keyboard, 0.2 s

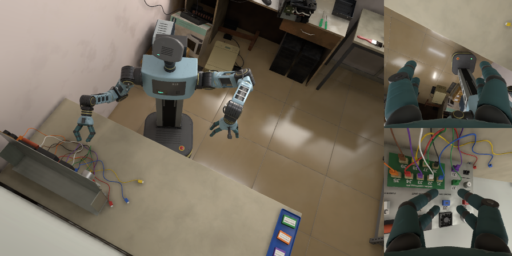R -493 1516 684, -7 47 -88, 100 2 -7, 34, tips 19 -25 131, 19 25 131, -19 25 131, -19 -24 131. L 273 1269 639, 0 100 0, -100 0 2, 112, tips 19 66 131, 19 -66 131, -19 -66 131, -19 66 131. Base. Camera 1730, 8 89 46, 100 -8 0

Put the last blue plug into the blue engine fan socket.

R> d48 f17 s24 i2 q4
